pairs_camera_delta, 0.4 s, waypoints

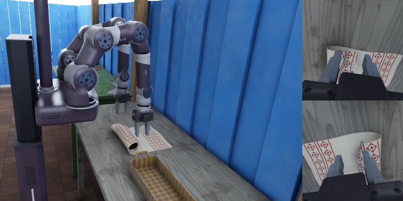R -46 163 1219, -6 94 33, -91 9 -41, 43. L -176 67 1467, -7 94 32, 91 -8 41, 46. Base. Camera 653, 7 -94 -32

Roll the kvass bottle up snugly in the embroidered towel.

R: position x=-90 y=-16 z=+26 rotation rx=-0.1 ry=-0.1 rz=+0.4 grip=+16 | L: position x=-84 y=-47 z=+16 rotation rx=+0.0 ry=-0.2 rz=+0.5 grip=+14 | base forward=+0 left=+0 turn_left=+0.0
